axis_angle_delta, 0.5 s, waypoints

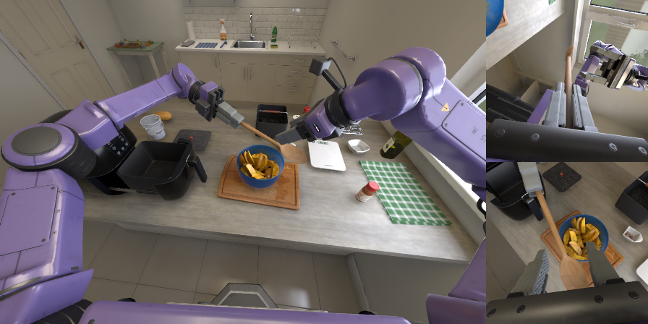R 468 -101 385, 47 48 -75, 78 -62 9, 56. L 523 36 374, -49 -81 -32, -14 -29 95, 11. Base. Head 2 48. Camera 129 3 639, 67 3 -74, 4 -100 0

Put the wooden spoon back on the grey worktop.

right position: -1.2 0.6 2.8; rotation: -0.17 -0.19 0.97 10.5
left position: -0.4 0.5 0.1; rotation: -0.88 0.47 -0.11 3.0; gripper: 0.0
head: 0.1 0.0
